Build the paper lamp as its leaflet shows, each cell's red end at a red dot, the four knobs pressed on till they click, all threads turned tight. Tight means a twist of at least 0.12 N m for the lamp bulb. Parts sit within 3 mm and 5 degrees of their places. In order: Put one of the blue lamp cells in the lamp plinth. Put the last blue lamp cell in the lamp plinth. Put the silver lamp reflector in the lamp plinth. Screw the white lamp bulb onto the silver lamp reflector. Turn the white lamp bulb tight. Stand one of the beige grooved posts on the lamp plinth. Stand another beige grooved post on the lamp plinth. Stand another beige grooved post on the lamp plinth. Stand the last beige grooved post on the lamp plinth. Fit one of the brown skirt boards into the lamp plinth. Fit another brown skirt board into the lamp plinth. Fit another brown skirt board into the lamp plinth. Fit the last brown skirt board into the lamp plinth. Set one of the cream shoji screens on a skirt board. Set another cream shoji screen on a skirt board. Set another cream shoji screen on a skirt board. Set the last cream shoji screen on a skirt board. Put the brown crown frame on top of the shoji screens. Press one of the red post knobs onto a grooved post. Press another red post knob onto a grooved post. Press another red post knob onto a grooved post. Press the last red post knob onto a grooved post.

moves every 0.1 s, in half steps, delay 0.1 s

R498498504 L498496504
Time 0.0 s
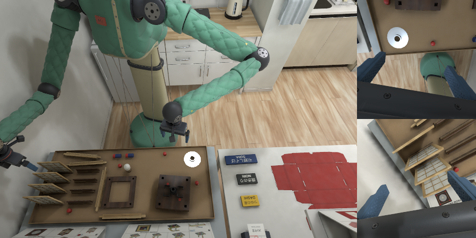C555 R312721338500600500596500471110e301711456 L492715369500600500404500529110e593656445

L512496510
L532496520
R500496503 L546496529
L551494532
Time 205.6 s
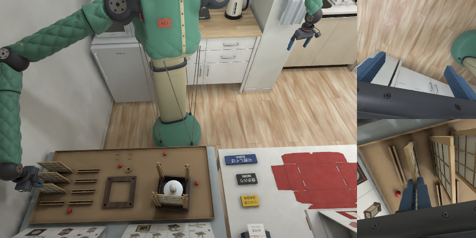C555 R318751324500600500498500600004e309639436 L699711537500600500403500477110e650548579

hold
R500476503
R501452501
R501440501
R510440502500498500500
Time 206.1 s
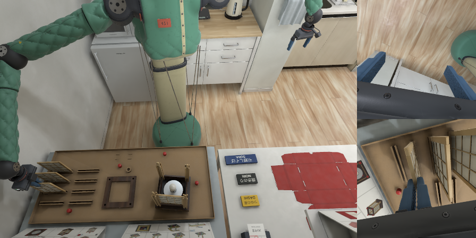C555 R318743324500600500498500600004e307636438 L698711537500600500403500477110e650548579

R534440501500490500500
R561444501500482500500
R591446501501476499500
R605448502503472500500
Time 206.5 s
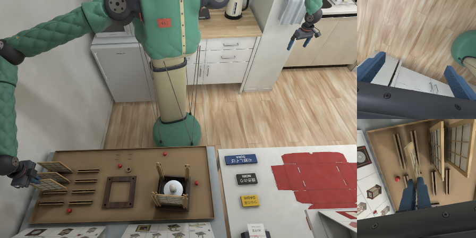C555 R330732323500600500486500599004e306632439 L698711537500600500403500476110e650548579

R615448501503468500500
R616450502501468499500
R616452502501468499500e515506470
R615452503501468499500e520510463
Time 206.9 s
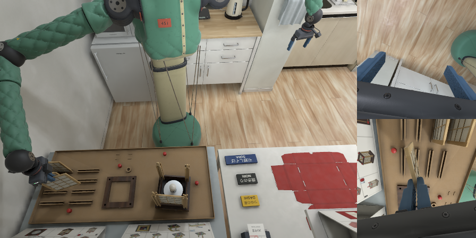C555 R355721323500600501463499593004e308633435 L699711537500600500403500477110e650548579

R616450502501468499500
R616452502501468499500
R612454500501470499500
R612454500501468499500
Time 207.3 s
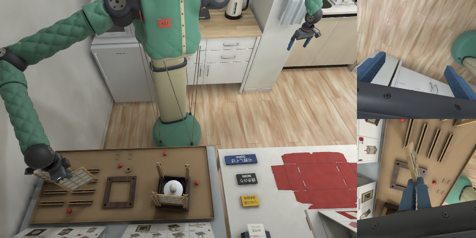C555 R383710322500600502440498580004e313637427 L699711537500600500403500477110e650548579

R617450501501468499500
R613452502501468499500
R610454502501468499500
R613454502500468497500e555516433
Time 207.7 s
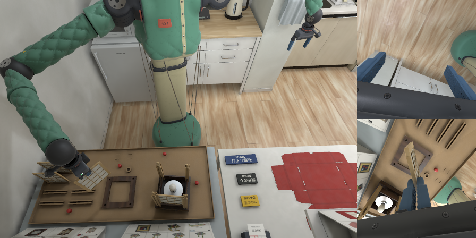C555 R405701322500600503424498565004e322643415 L699712537500600500403500477110e650548579

R613452502500470497500
R610452502501470499500
R610454502501468499500
R615452501503468497500
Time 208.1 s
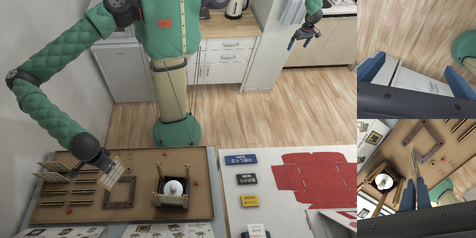C555 R434690322500600504409498542004e334645401 L699712537500600500403500477110e650548579

R613452502503468497500
R610454502500468497500
R610458502500468497500
R602464501500472497500e583496440
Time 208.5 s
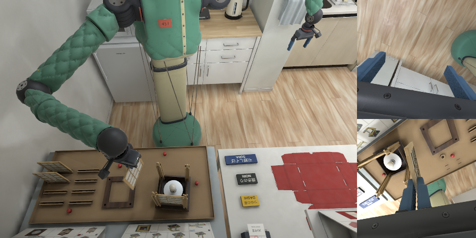C555 R456682321500600505403499523004e351647387 L699712537500600500403500477110e650548579

R583480502500476497500e574498451
R558496501501482499500
R528514501
R508522503499498499500
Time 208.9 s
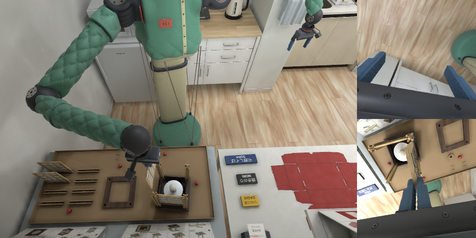C555 R470681321500600506400499509004e361648380 L699712537500600500403500477110e650547579

R497516503
hold
hold
hold
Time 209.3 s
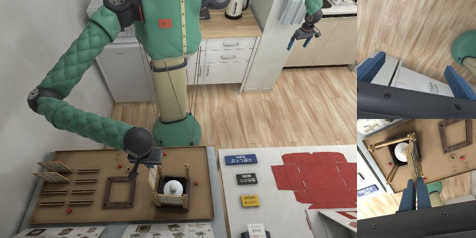C555 R470683321501600506400500509004e361649380 L699711537500600500403500476110e650547579

hold
hold
R494498503
R491498502
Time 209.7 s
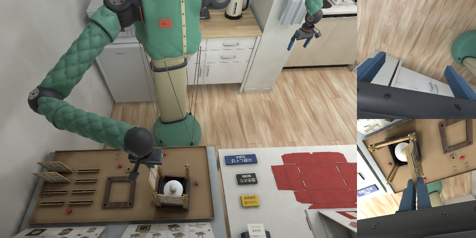C555 R470683321501600506400500509004e361649380 L699712537500600500403500476110e650547579

hold
hold
hold
hold
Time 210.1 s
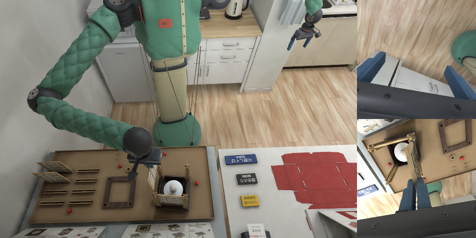C555 R470683321501600506400500509004e361649381 L699711537500600500403500477110e650547579

hold
R499500501500498500500
R497502503
R497506503
